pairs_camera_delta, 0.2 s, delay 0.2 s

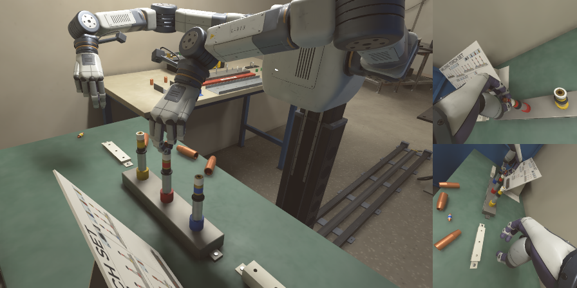R -351 -128 871, -7 87 48, 36 47 -81, 30, tips 15 24 124, 24 69 125, 6 69 125, -10 40 66, -21 39 59. L -109 5 641, -7 88 48, 47 -39 79, 3, tips 16 -37 124, 24 -56 125, 6 -56 125, -10 -40 63, -21 -39 57. Base. Camera 502, 7 -88 -48

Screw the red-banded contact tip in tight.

R: position x=+0 y=+0 z=+0 rotation rx=+0.1 ry=+0.0 rz=+0.0 grip=+1 thumb thumb_x=-1 thumb_y=+0 thumb_z=+0 index index_x=+0 index_y=+0 index_z=+0 middle middle_x=+0 middle_y=+0 middle_z=+0 ring ring_x=+0 ring_y=+0 ring_z=+0 little little_x=+1 little_y=+0 little_z=-1 | L: position x=+1 y=+1 z=-1 rotation rx=-3.4 ry=+43.8 rz=+24.2 grip=-3 thumb thumb_x=+0 thumb_y=-10 thumb_z=-3 index index_x=-1 index_y=+6 index_z=-2 middle middle_x=+0 middle_y=+5 middle_z=-2 ring ring_x=+0 ring_y=+0 ring_z=-4 little little_x=+0 little_y=-1 little_z=-3 | base forward=+0 left=+0 turn_left=+0.0
